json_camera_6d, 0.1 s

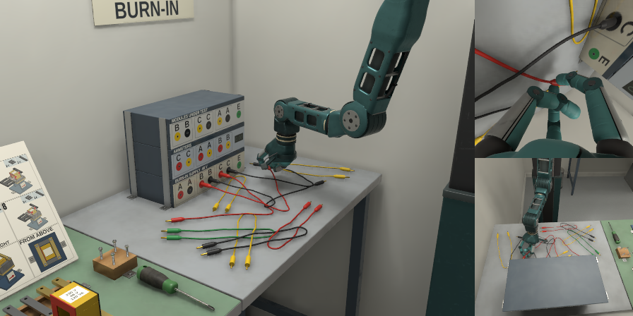R 105 32 1539, -27 48 84, -30 -87 40, 19, tips 0 30 106, 11 6 150, -10 6 149. Base. Camera 1441, -1 -94 -34
{"arm": {"position": [0.105, 0.032, 1.539], "rotation": [-0.917, 0.141, -0.374, -0.297, -0.866, 0.403], "gripper": 0.019, "thumb": [0.000, 0.030, 0.106], "index": [0.011, 0.006, 0.150], "middle": [-0.010, 0.006, 0.149]}, "base": [0.000, 0.000, 0.000]}

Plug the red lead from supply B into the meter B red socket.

{"arm": {"position": [0.100, 0.022, 1.516], "rotation": [-0.823, 0.193, -0.534, -0.358, -0.906, 0.225], "gripper": 0.019, "thumb": [0.000, 0.030, 0.106], "index": [-0.010, -0.006, 0.134], "middle": [0.011, -0.006, 0.134]}, "base": [0.000, 0.000, 0.000]}
